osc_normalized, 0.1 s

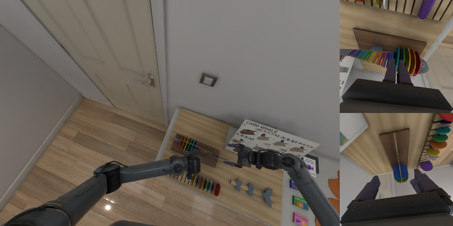R 349 -323 223, 15 60 -79, -97 24 0, 94. L 324 -113 185, 33 -9 -94, 25 97 0, 11. Base. Camera 218 8 1041, 39 5 -92, 13 -99 0

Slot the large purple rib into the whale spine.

[0.000, 0.000, 0.000, 0.000, 0.000, 0.000, -1.00, -0.126, 0.075, -0.032, 0.014, 0.001, 0.001, 0.77, 0.000, 0.000, 0.000]
